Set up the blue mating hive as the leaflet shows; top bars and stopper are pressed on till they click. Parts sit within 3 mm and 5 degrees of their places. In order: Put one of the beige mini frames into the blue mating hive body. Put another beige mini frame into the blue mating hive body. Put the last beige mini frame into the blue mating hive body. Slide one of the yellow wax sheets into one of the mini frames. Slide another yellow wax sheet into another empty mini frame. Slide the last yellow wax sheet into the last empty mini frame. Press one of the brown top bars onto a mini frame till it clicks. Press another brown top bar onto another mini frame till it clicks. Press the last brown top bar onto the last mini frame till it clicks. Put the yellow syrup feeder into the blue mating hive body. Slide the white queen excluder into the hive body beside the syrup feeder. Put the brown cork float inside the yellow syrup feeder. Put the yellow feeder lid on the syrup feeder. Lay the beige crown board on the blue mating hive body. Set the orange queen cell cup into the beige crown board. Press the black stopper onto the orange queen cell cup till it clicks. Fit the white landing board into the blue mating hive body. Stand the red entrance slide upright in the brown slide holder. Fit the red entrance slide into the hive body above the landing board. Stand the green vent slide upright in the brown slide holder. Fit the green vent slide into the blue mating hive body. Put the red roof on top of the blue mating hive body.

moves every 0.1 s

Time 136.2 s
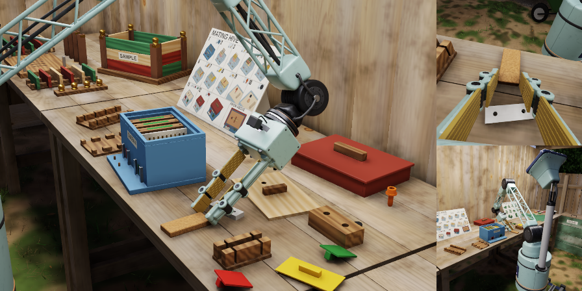C522 R492654539435562456444500583045e470513567

hold
hold
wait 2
R500484500
R500467500500499500500
R499452503502496499500
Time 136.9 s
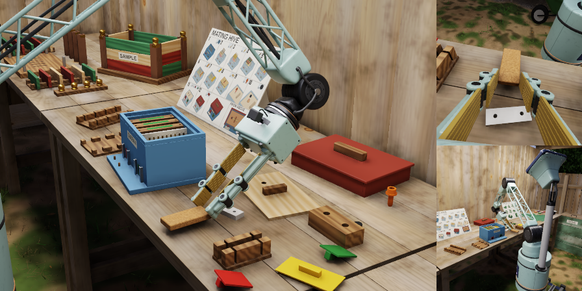C522 R492647539435562456444500583045e467509567

R498450506504492499500
R496457509505487500500
R496468511507484500500
R496477513507483500500
R497482513508483499500
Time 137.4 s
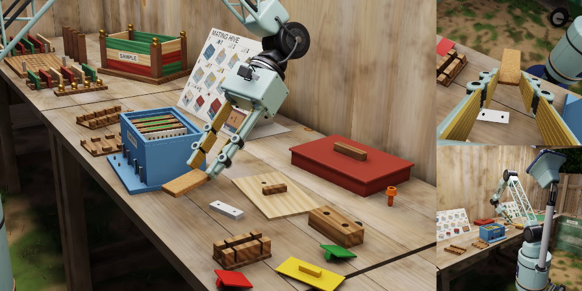C522 R491629543446568450428494569045e449490572

R497485513508483499500
R496487513509483499500
R496488513509483498500
R496489512509483498500
R496491513509483498500
